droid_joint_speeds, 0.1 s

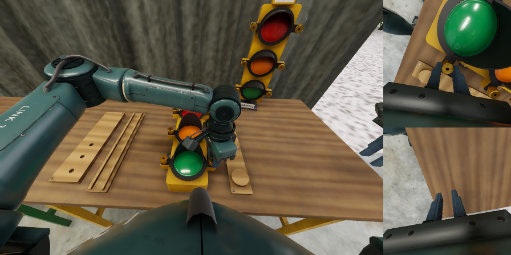R joints 115 95 -98 116 -84 106 -67, 320 -449 1023, 0 0 -100, 100 0 0, 20. L joints 97 7 -95 105 96 -83 27, 339 -54 948, 0 -1 -100, 94 33 0, 24. Torso joints 373. Base. Head 3 44. Camera 112 3 1305, 72 4 -69, 5 -100 0

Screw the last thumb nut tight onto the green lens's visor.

[0.00, 0.00, 0.00, 0.00, 0.00, 0.00, 0.00, 0.82, -0.11, 0.03, 0.10, 0.02, -0.10, -0.07, -2.02, 1.00, 0.000, 0.000, 0.000, 0.00, 0.00, 0.00]
